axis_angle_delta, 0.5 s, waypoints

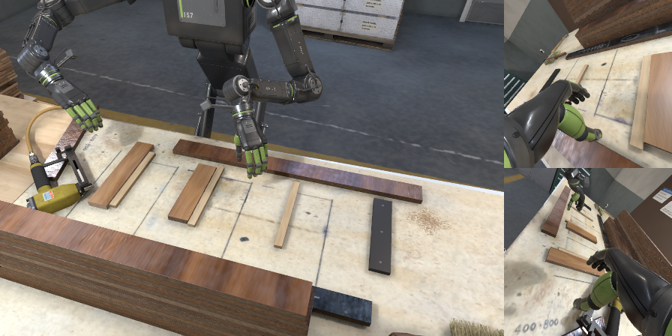R 483 -232 130, 4 17 -98, 30 94 18, 78, tips 15 0 124, 21 93 125, 4 93 125, -12 93 121, -28 95 107. L 462 257 60, 15 1 -99, -74 -67 -12, 72, tips 15 -3 125, 21 -90 126, 4 -90 125, -12 -90 122, -27 -89 109. Camera 1214 495 785, -70 -20 -68, -28 96 0

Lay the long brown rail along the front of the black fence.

right position: 0.0 0.1 0.0; gripper: 7.8; thumb: 0.0 -0.1 0.0; index: 0.0 0.0 0.0; middle: 0.0 0.0 0.0; ring: 0.0 0.0 0.0; little: 0.0 0.0 0.0
left position: -5.9 9.0 0.4; rotation: -0.02 0.07 -1.00 32.1; gripper: 7.2; thumb: 0.0 0.0 0.0; index: 0.0 0.0 0.0; middle: 0.0 0.0 0.0; ring: 0.0 0.0 0.0; little: -0.1 -0.3 0.0
